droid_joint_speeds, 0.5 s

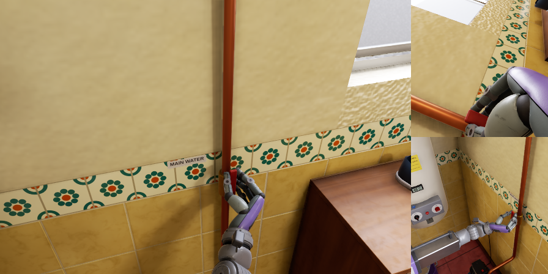R joints -70 82 178 53 41 50, 424 763 1162, 23 89 39, 97 -24 -4, 10, tips 14 32 122, 21 59 122, 4 55 122, -13 54 119, -28 59 108. Torso joints 666. Camera 20 395 1639, 54 63 -56, 75 -66 -2

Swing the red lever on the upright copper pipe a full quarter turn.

[-0.01, 0.08, -0.005, 0.69, -0.06, 0.04, 1.00, 0.001, 0.002, -0.001, 0.001, 0.003, 0.003, 0.000, 0.002, 0.001, 0.000, 0.000, 0.000, -0.001, 0.003, 0.000, 0.000]
